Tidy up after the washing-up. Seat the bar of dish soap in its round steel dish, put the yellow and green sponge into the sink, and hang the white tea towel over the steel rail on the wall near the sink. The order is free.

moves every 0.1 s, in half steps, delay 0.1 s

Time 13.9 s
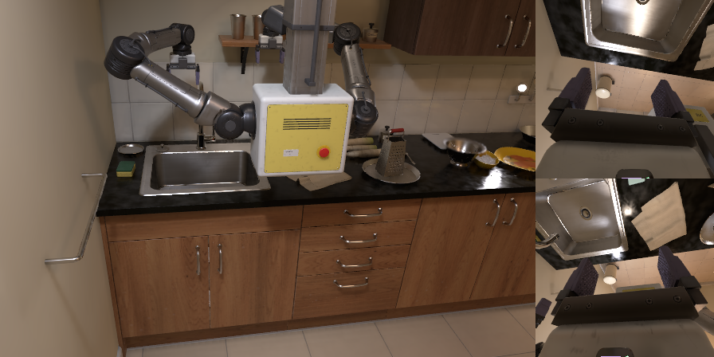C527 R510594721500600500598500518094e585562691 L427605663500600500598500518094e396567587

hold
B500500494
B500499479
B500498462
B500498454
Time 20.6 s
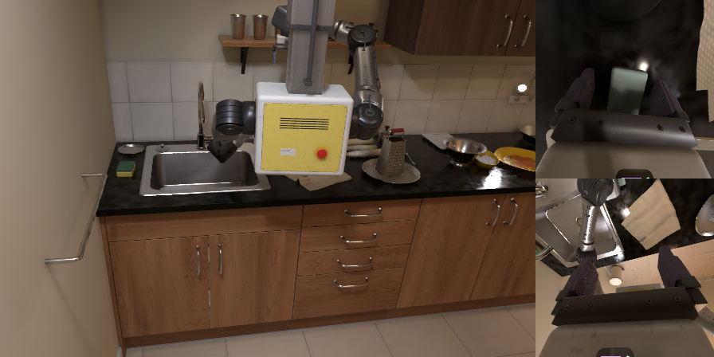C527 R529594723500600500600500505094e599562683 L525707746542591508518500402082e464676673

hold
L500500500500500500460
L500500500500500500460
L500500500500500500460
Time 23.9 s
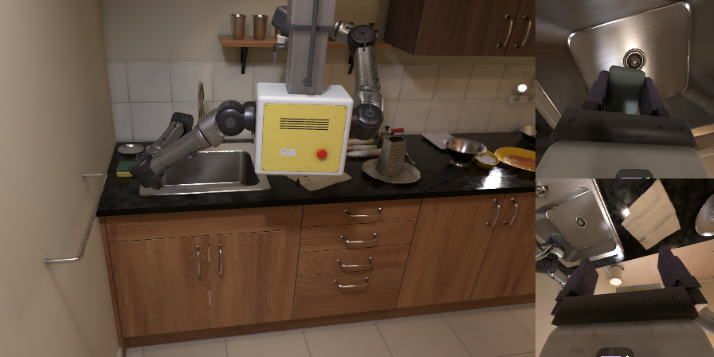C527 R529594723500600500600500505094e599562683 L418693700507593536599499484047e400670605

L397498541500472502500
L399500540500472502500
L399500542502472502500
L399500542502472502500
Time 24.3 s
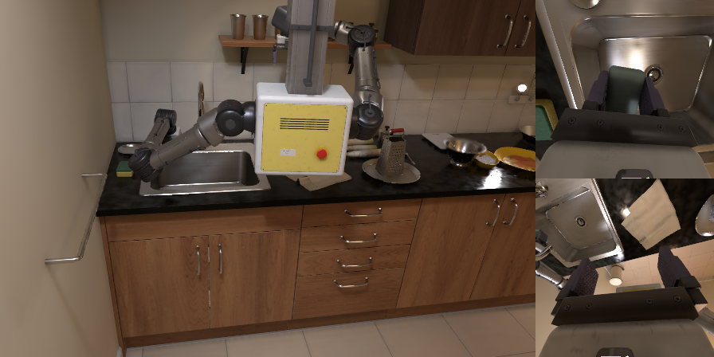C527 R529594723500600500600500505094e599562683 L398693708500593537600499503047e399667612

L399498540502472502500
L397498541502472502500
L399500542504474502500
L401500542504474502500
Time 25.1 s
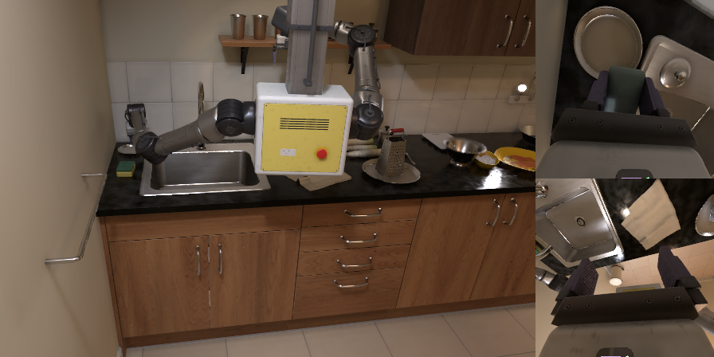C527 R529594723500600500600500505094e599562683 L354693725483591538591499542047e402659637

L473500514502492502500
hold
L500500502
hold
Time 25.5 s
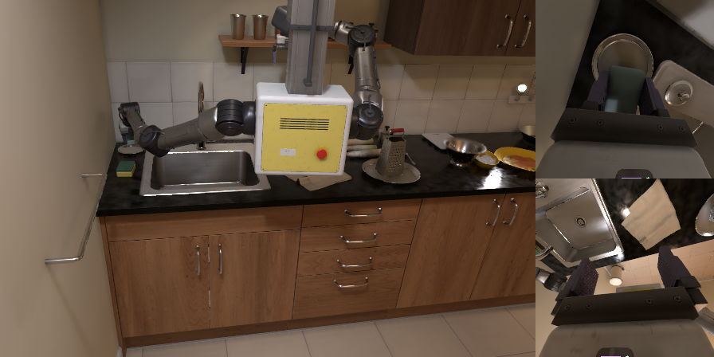C527 R529594723500600500600500505094e599562683 L350693727481591538589499546047e402657640

hold
L497514512
L491532521
L488544527
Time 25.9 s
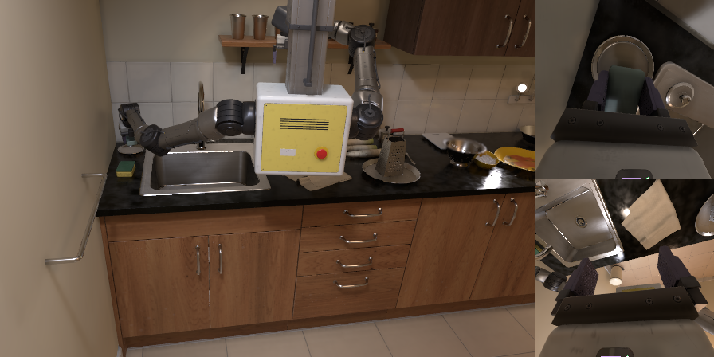C527 R529594723500600500600500505094e599562683 L349697730481591538589499545047e404657644

L488548525
L491544515
L495534508
L498520502
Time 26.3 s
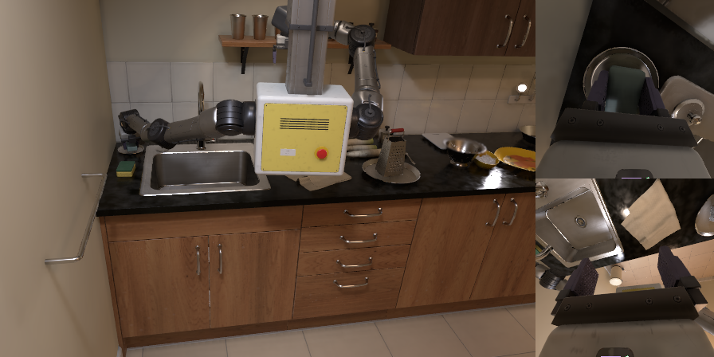C527 R529594723500600500600500505094e599562683 L347706733481591538589499545047e408654653

hold
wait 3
L500502500500500500532
hold
hold
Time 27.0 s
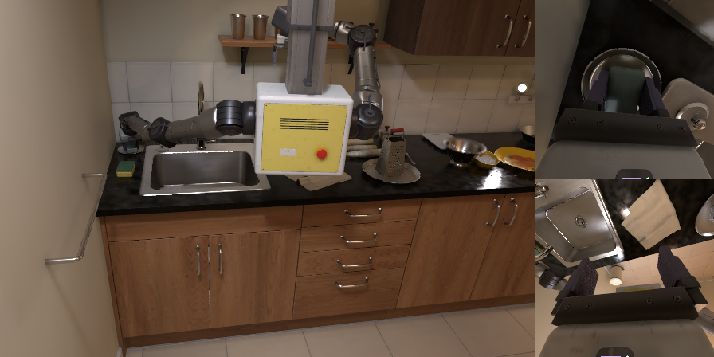C527 R529594723500600500600500505094e599562683 L347706733481591538589500545047e409653654

hold
hold
hold
L502500500
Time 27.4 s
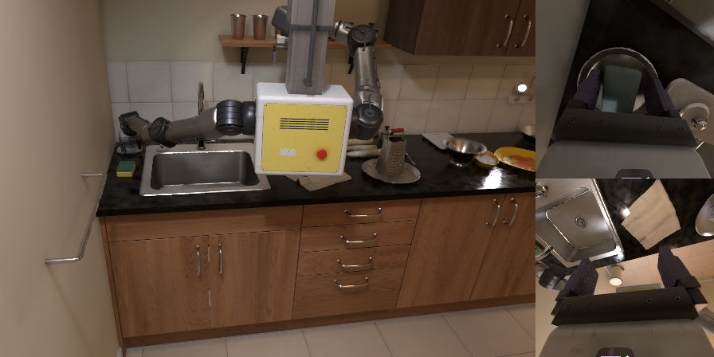C527 R529594723500600500600500505094e599562683 L347706733481591538589500545079e409653654

hold
L500486498
L500458496498500500500
L501438480492504499500
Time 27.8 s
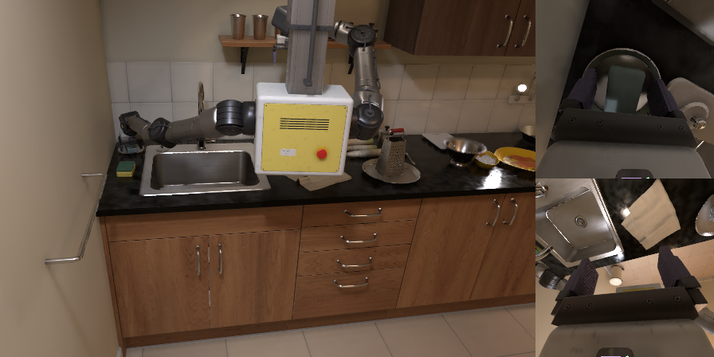C527 R529594723500600500600500505094e599562683 L347704733481591538589500545079e407654652

L507432454484508497500
L515446425474512494500
L520472403466518494500
L523490391464520492500
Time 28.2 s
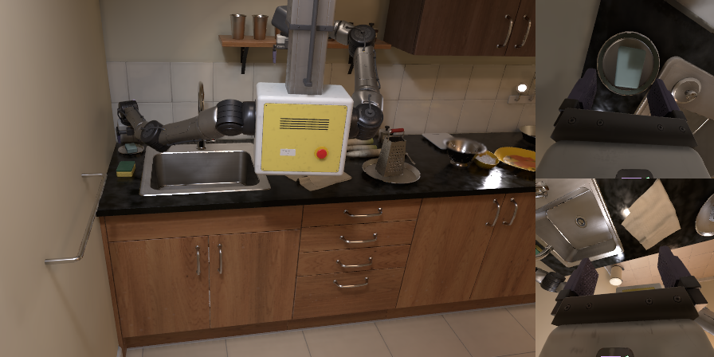C527 R529594723500600500600500505094e599562683 L349691721485596525592504539079e400654639

L523498387463520490500
L523498387463520488500
L523498389463522486500
L521502391465520486500
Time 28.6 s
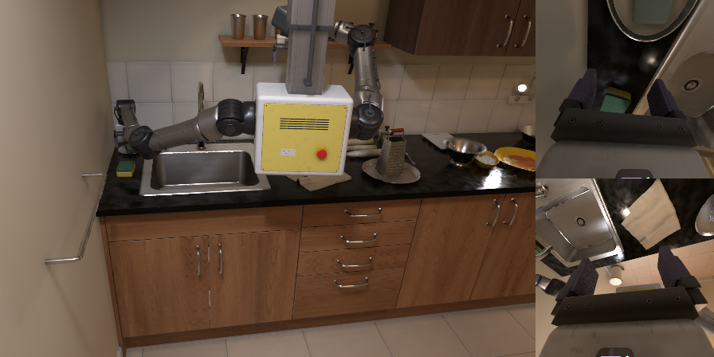C527 R529594723500600500600500505094e599562683 L354690697494600501597506523079e394653623

L521508397467518486500e476470434
L518520415473514486500e480466445
L510532445485508491500e488482465
L506530472492504495500
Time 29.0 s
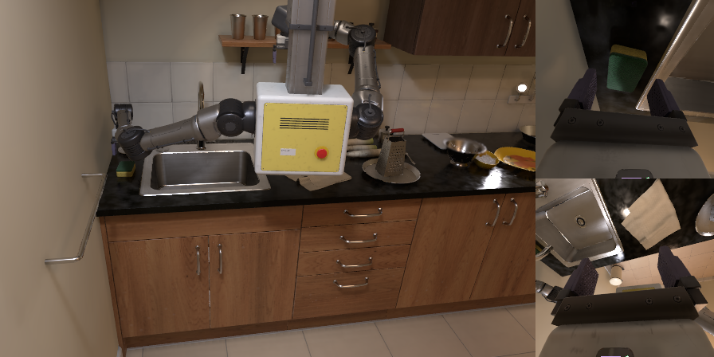C527 R529594723500600500600500505094e599562683 L358694677501598479599501510079e390648611

L503516490
L500504498
hold
hold
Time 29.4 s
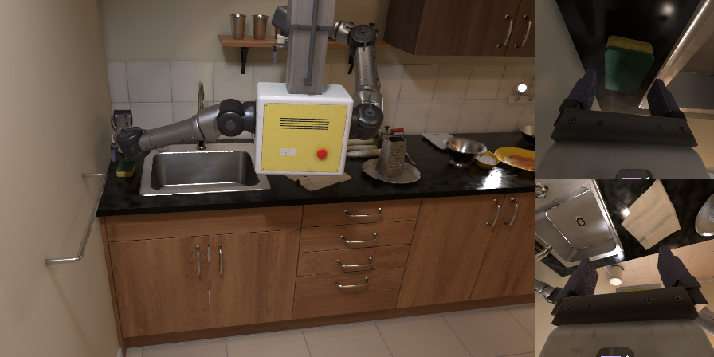C527 R529594723500600500600500505094e599562683 L359696675502597478600500509079e390648610

L500516496500500500511
L501532492
L503540490
L503538490
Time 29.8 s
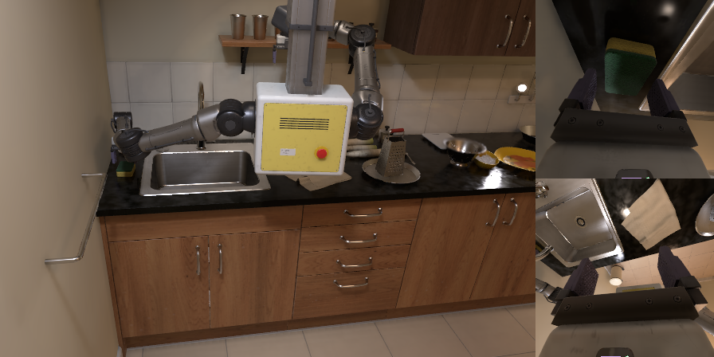C527 R529594723500600500600500505094e599562683 L359701674502597478600500509086e390650610

L501534492
L500530494
L500518496
hold
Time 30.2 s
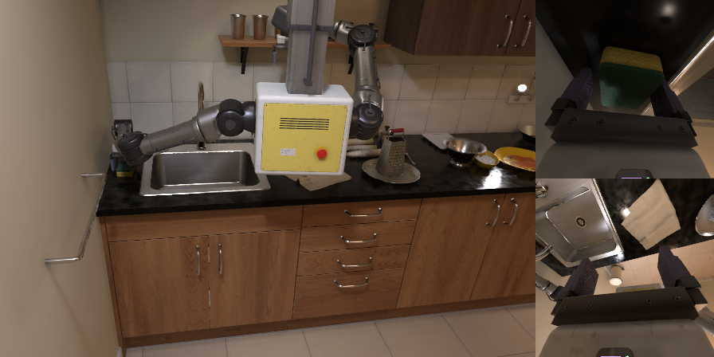C527 R529594723500600500600500505094e599562683 L359708673502597478600500509090e391653609

L500500500
hold
L500500500500500500462
hold
hold
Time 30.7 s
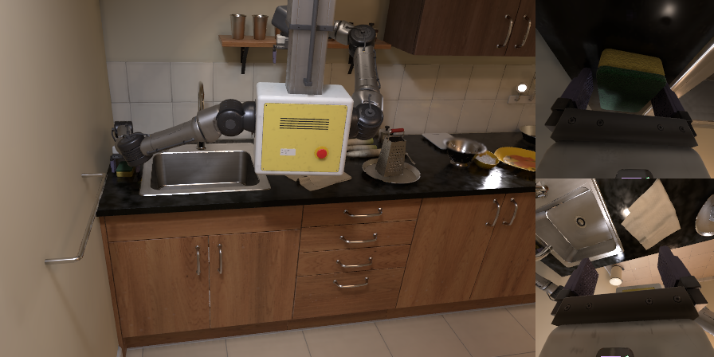C527 R529594723500600500600500505094e599562683 L359708672502597478600500509080e391653609

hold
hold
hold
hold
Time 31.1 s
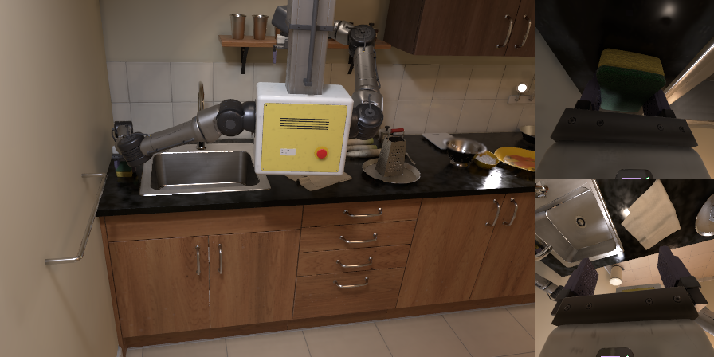C527 R529594723500600500600500505094e599562683 L359708672502597478600500509055e391653609

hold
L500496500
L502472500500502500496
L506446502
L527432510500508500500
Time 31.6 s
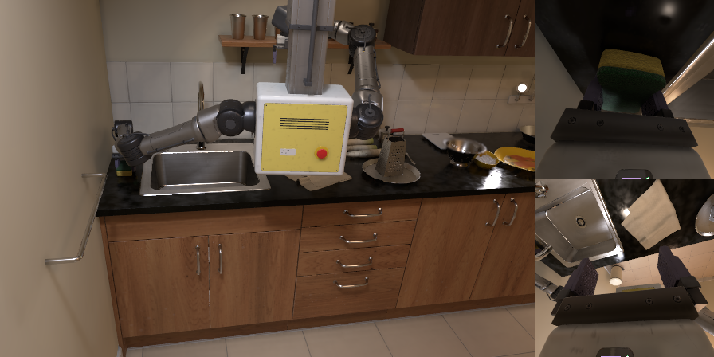C527 R529594723500600500600500505094e599562683 L360702673501597478600500508057e390650608

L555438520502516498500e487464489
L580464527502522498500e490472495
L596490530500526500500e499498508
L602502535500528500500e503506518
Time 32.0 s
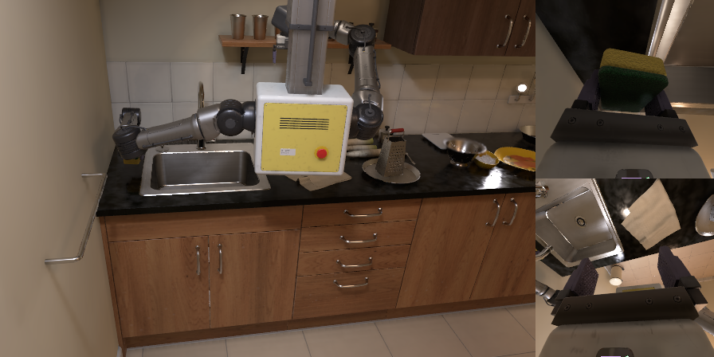C527 R529594723500600500600500505094e599562683 L375693678498598478600501493064e388645607

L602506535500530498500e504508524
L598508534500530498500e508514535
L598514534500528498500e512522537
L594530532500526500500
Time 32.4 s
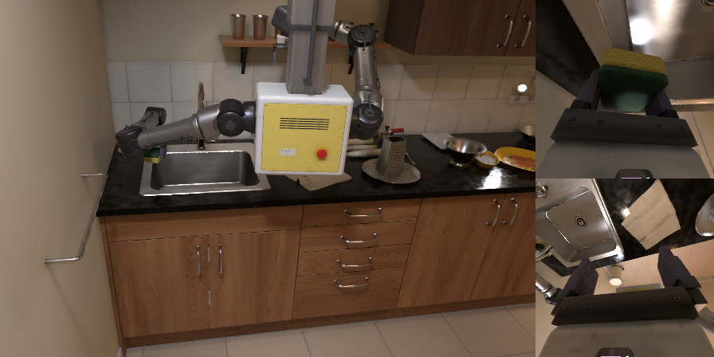C527 R529594723500600500600500505094e599562683 L396695685494598479596500472065e390648613

L584550528498524500500
L563574520498518500500
L539592515500510500500
L518602505500504500500
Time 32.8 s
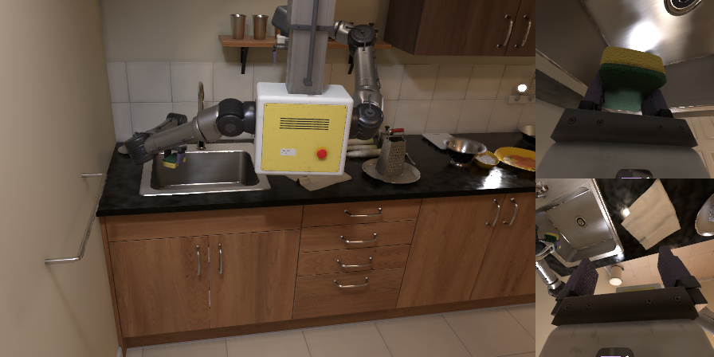C527 R529594723500600500600500505094e599562683 L411710690491597479591500459053e396660620

L506604500
L502606500
L500604500
L500598500
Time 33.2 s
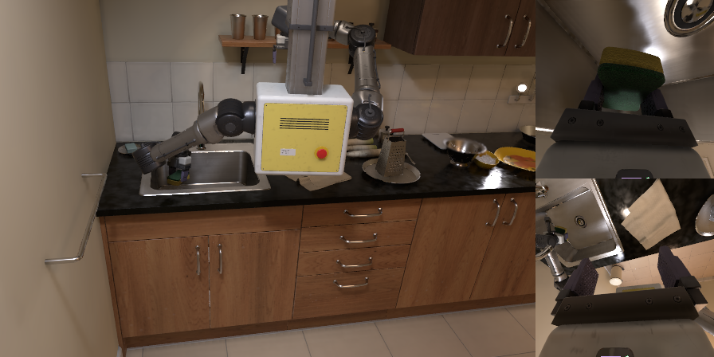C527 R529594723500600500600500505094e599562683 L411730690491597479591500458053e403670621

L500588498
L500572500
L500552500
L500526502
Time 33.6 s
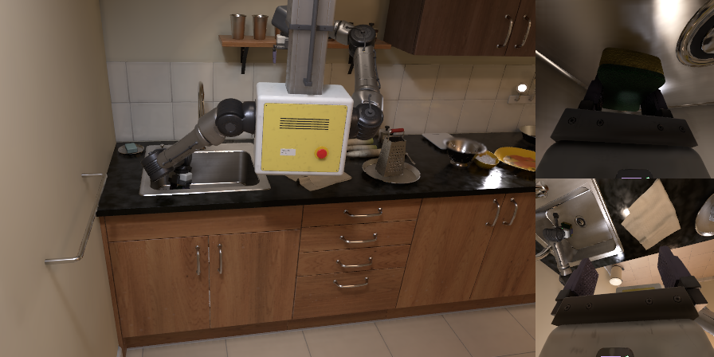C527 R529594723500600500600500505094e599562683 L412749690491597479591500459053e408676623

L498508500
hold
hold
L500500500500502500522
